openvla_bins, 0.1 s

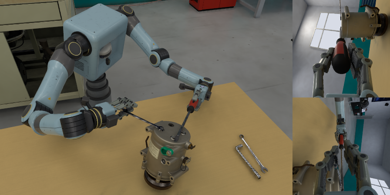R -54 31 855, 67 -21 71, 23 -85 -47, 13. L 197 25 998, -42 36 -83, -13 88 45, 30. Camera 824, 1 -76 -65

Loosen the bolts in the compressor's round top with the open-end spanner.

127 130 127 121 124 132 32 128 128 128 128 128 128 2
